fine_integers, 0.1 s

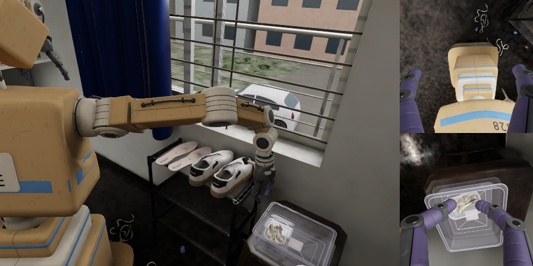R 92 -761 632, -5 -11 -99, 64 -77 5, 26, tips 0 -22 146, 0 21 147. L 405 55 962, 0 0 -100, 0 -100 0, 126, tips 0 75 146, 0 -74 147. Base. Camera -588 -486 1268, 87 -5 -48, -4 -100 3
9180,-76098,63185,28743,10388,-1319,2586,0,-2192,14588,0,2054,14682,40519,5469,96188,-31406,13,37,12610,0,7455,14602,0,-7406,14654,0,0,0

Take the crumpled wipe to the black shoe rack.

5840,-78614,60357,29507,7999,-1668,2601,0,-2210,14611,0,2084,14690,40534,5464,96177,-31397,13,40,12610,0,7455,14602,0,-7406,14654,-2,1,-2
